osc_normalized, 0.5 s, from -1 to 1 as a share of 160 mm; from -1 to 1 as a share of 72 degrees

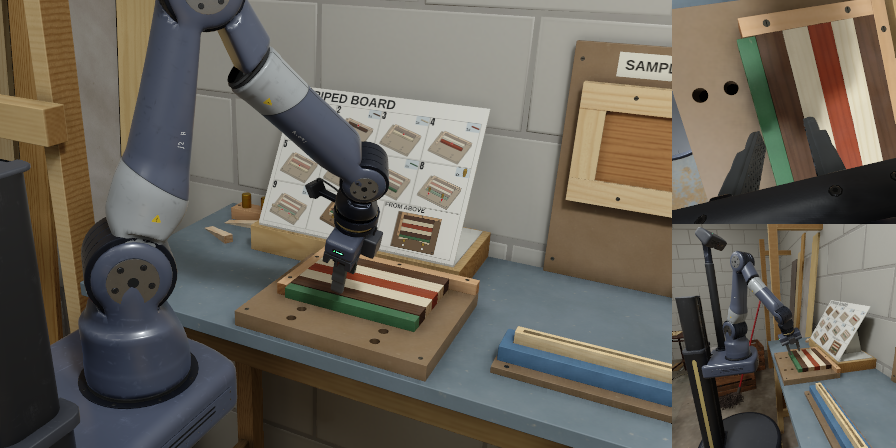R 373 -165 91, 28 26 -92, 95 3 30, 40. Base. Camera -556 -619 601, 83 42 -38, 46 -89 2

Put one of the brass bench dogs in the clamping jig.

[0.387, 0.695, 0.070, -0.147, -0.038, 0.325, 0.27, 0.000, 0.000, 0.000]
